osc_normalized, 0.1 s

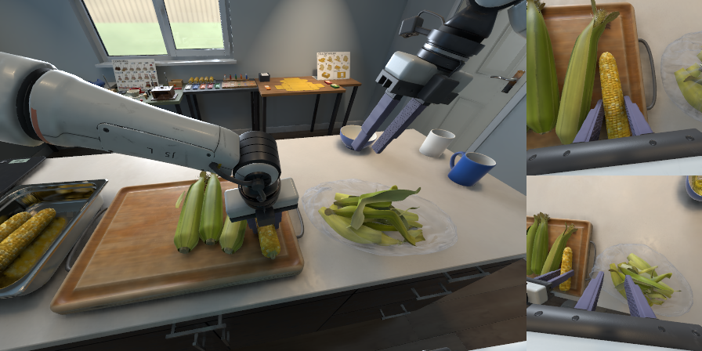R 447 -319 236, 16 19 -97, -6 -98 -20, 44. L 411 -77 56, 23 -11 -97, -2 -99 10, 42. Base. Head -12 41. Camera 152 -17 453, 74 -16 -66, -21 -98 0

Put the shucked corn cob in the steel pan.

[0.000, 0.000, 0.000, 0.000, 0.000, 0.000, 0.31, -0.001, 0.000, 0.100, 0.000, 0.000, 0.000, 0.49, 0.000, 0.000, 0.000, 0.000, 0.000]
